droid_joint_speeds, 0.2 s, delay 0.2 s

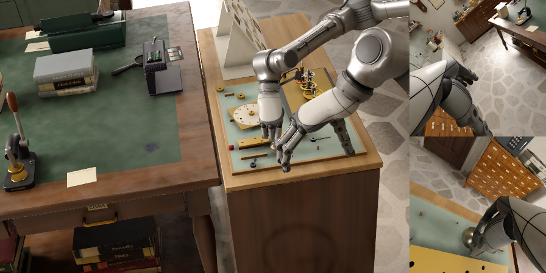R joints 41 59 -46 94 97 -61 -50, 628 -295 53, 1 0 -100, 21 98 0, 0, tips 18 40 122, 19 65 123, 7 47 70, -11 45 61. L joints 73 66 -42 121 70 -96 65, 634 237 434, 0 0 -100, -100 0 0, 104, tips 9 10 133, 25 -112 135, 6 -113 135, -11 -113 131. Torso joints 734. Base. Camera 837 1111 1172, 0 -80 -60, -99 10 -13

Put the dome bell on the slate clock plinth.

[-0.32, 0.50, 0.17, 0.15, 0.17, 0.31, 0.16, 1.00, 0.000, 0.000, 0.000, 0.000, 0.000, 0.000, 0.000, 0.000, 0.000, 0.000, 0.000, 0.000, 0.00, 0.00, 0.00, -0.01, 0.00, 0.00, -0.01, 0.00, 0.000, 0.000, 0.000, 0.000, 0.000, 0.000, 0.000, 0.000, 0.000, 0.000, 0.000, 0.000, -0.003, 0.000, 0.000, 0.00]
